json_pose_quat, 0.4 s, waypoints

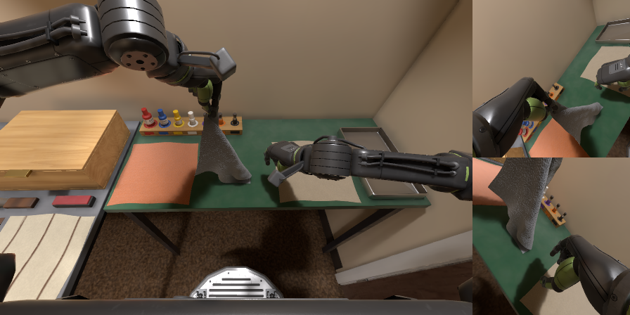R 414 -111 77, 7 3 -100, 90 42 8, 33, tips 15 14 124, 15 79 125, 6 44 74, -10 40 66, -22 39 59. L 440 53 273, 4 -2 -100, -91 42 -5, 0, tips 6 -48 122, 19 -44 123, 6 -45 62, -10 -43 56, -22 -42 51. Base. Head 0 52. Camera 98 -1 545, 62 0 -79, 0 -100 0
{"right": {"position": [0.414, -0.111, 0.077], "rotation": [0.023, 0.535, 0.844, 0.033], "gripper": 0.033, "thumb": [0.015, 0.014, 0.124], "index": [0.015, 0.079, 0.125], "middle": [0.006, 0.044, 0.074], "ring": [-0.010, 0.040, 0.066], "little": [-0.022, 0.039, 0.059]}, "left": {"position": [0.440, 0.053, 0.273], "rotation": [0.013, -0.540, 0.841, -0.020], "gripper": 0.000, "thumb": [0.006, -0.048, 0.122], "index": [0.019, -0.044, 0.123], "middle": [0.006, -0.045, 0.062], "ring": [-0.010, -0.043, 0.056], "little": [-0.022, -0.042, 0.051]}, "base": [0.000, 0.000, 0.000], "head": [0.001, 0.906]}

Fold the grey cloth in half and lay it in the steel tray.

{"right": {"position": [0.415, -0.111, 0.076], "gripper": 0.032, "thumb": [0.015, 0.015, 0.124], "little": [-0.021, 0.039, 0.059]}, "left": {"position": [0.440, 0.054, 0.274], "rotation": [0.013, -0.541, 0.841, -0.021], "thumb": [0.016, -0.056, 0.120], "index": [0.020, -0.036, 0.119], "middle": [0.006, -0.045, 0.063], "little": [-0.021, -0.041, 0.052]}, "head": [-0.001, 0.905]}
